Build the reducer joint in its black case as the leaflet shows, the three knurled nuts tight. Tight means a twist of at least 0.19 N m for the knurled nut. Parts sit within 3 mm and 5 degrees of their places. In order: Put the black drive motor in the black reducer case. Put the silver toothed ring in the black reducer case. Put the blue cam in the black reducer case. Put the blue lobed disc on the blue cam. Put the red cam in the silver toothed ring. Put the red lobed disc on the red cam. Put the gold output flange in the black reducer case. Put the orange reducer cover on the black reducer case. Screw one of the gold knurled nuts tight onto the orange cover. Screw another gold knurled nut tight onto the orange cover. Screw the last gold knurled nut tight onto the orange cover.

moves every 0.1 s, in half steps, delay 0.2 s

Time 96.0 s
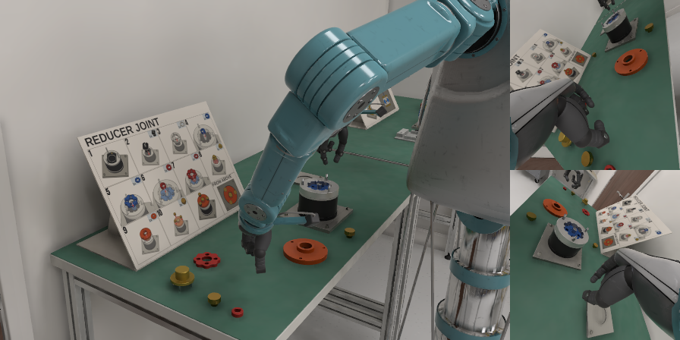C520 R560618598500600500412500452010t516529624i515565626m507543574e627518605 L506629470500600503524503403019t517477606i517429607m506456574e532528402

L489504478500506500500
L483508466500508500500
L471514440500514500500
L468518431502516501500
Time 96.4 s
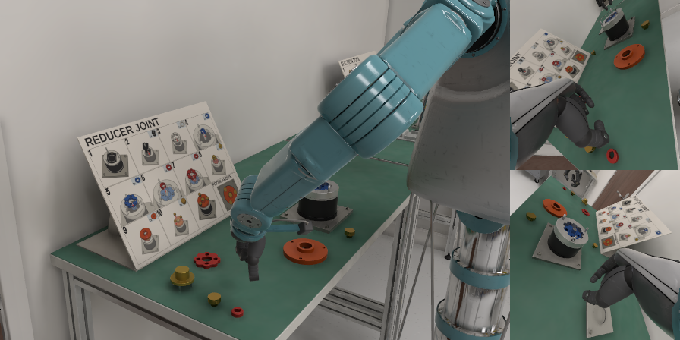C520 R560618598500600500412500452010t516529624i515565626m507543574e627518605 L503629465499600503520503402019t517477606i517429607m506456574e540535399

L473522444502512501500
L483524466500508500500
L491528481
L499524492
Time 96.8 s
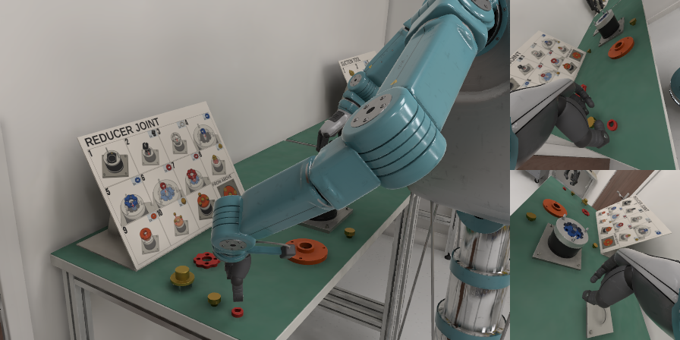C520 R560618598500600500412500452010t516529624i515565626m507543574e627518605 L497634452499600504510504401019t517477606i517429607m506456574e546544399

L500512497
L498504499
hold
L500500500
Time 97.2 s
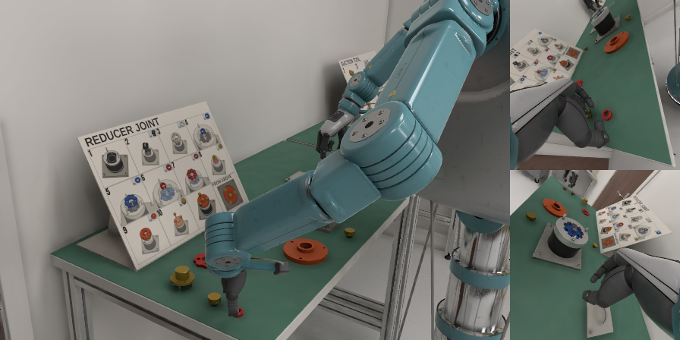C520 R560618598500600500412500452010t516529624i515565626m507543574e627518605 L497637451500600504509504401019t517477606i517429607m506456574e546546401

hold
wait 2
L502502501500496500500
L503504502500488500500
L505508503500478500500
